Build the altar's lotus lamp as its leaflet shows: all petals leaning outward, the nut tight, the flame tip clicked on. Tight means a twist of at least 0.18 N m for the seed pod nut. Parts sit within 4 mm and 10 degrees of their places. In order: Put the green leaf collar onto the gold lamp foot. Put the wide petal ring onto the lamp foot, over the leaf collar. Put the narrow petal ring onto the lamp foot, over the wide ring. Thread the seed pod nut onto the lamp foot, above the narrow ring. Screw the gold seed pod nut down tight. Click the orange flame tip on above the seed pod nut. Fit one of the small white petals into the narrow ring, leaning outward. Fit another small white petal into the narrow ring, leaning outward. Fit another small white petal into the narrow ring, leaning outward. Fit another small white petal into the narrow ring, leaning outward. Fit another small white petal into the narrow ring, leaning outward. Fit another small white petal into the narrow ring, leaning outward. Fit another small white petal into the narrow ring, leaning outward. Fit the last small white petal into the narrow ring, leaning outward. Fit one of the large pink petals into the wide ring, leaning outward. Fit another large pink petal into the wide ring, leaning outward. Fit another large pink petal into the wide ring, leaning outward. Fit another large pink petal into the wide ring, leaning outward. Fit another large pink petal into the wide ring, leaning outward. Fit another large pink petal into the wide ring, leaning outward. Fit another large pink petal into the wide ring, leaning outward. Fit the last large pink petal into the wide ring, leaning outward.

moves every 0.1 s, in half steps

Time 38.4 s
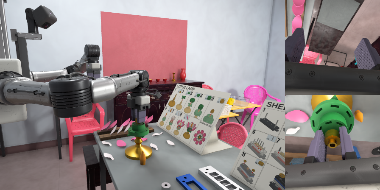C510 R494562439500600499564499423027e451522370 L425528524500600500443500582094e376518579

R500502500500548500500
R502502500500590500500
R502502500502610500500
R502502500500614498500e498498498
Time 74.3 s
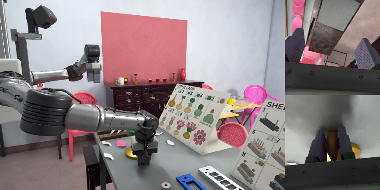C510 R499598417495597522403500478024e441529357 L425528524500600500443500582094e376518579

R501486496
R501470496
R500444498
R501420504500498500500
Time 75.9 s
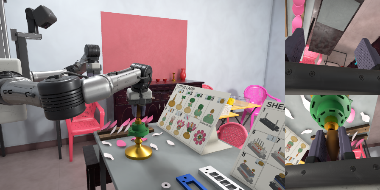C510 R494555439493598521405500470024e448521365 L425528524500600500443500582094e376518579

R502504500504500503500
R502506498506500503500
R502508498506500503500
R502512498506500501500
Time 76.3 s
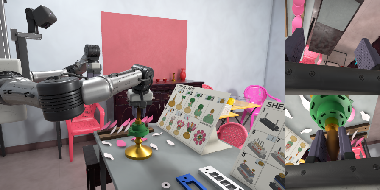C510 R494556439492597525405499470024e447522364 L425528524500600500443500582094e376518579

R500512498
R498508500
R500506500
hold
hold
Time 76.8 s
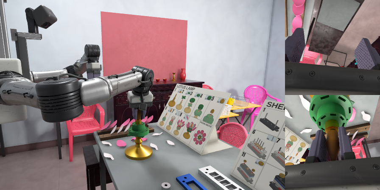C510 R494557439492596526405500470024e447522364 L425528524500600500443500582094e376518579

R500504500494500499500
R502504500488500496500
R502508500
R500512500
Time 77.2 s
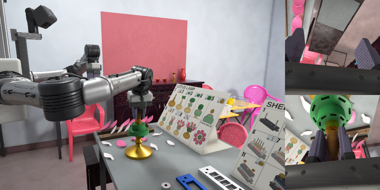C510 R494558439493597521405500470024e448522365 L425528524500600500443500582094e376518579

R500516500
R500518500
R500518500
R500520500
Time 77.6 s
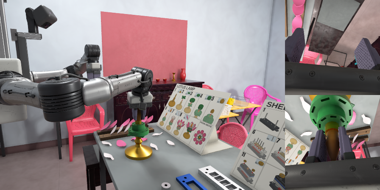C510 R494559439493597522405500470024e447522365 L425528524500600500443500582094e376518579

hold
hold
R502508500
R502504500
R502500500
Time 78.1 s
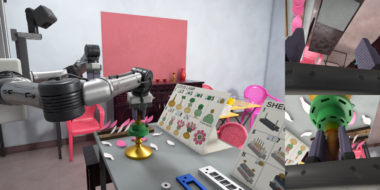C510 R494559439493597521405500470024e448523365 L425528524500600500443500582094e376518579

R502498500
R502496500
hold
hold
R502498500
R502500500500500500513
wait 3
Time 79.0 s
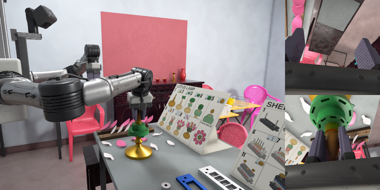C510 R494559439493598521405500470024e448523365 L425528524500600500443500582094e376518579

hold
hold
R498500500
R498488500e498490500
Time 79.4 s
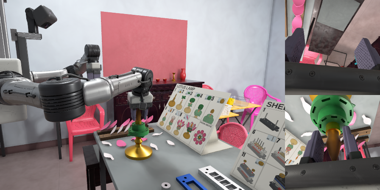C510 R495559439493598521405500470037e448523365 L425528524500600500443500582094e376518579

R500472500
R502452500
R500434500
R500420500
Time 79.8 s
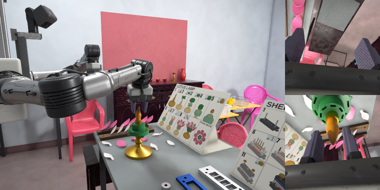C510 R494549439493598521405500470037e448520366 L425528524500600500443500582094e376518579

R500418500
R500430502
R500452502
R500476500
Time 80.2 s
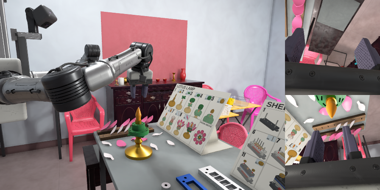C510 R494534439493598521405500470037e450516369 L425528524500600500443500582094e376518579

hold
R500500500
hold
B500499499
B499493491
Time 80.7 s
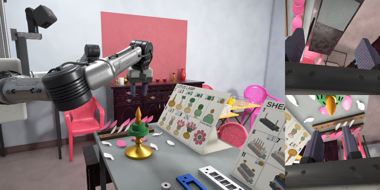C510 R495533439493598521405500470037e450516369 L425528524500600500443500582094e376518579

B496483477
B494470461
B493459447
B493451438
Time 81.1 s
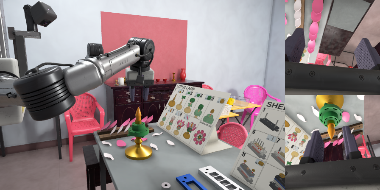C510 R495533411495598522402500481037e444516345 L436528503500600500452500588094e393518562

B495447433
B497446432
B500449434
B503455442
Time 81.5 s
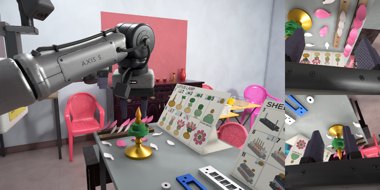C510 R493533357500598522400500501037e429516304 L453528459500600500471500596094e423518527

B504464454
B503476468
B501489484
hold
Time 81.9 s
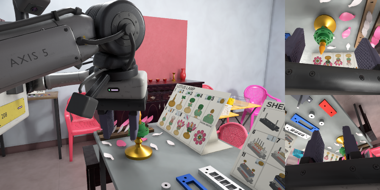C510 R489533330502598522401500511037e419516285 L460528436500600500481500598094e437518507

hold
hold
hold
hold
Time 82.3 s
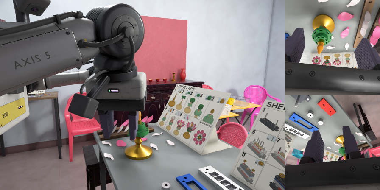C510 R489533332502598522401500511037e420516286 L460528438500600500481500598094e437518508

hold
hold
hold
hold
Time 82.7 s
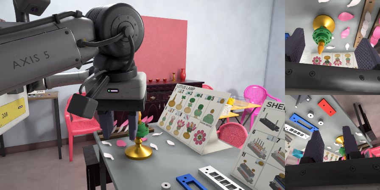C510 R489533332502598522401500511037e420516286 L460528438500600500481500598094e437518508

R495506519500498502477 L495500519500500498500e490488529
R491514545499496504500 L489498545499500496500e477472557
R488524581499492506500 L482496578499500494500e455452594
R482532606501490508500 L477494598497500491500e437438612
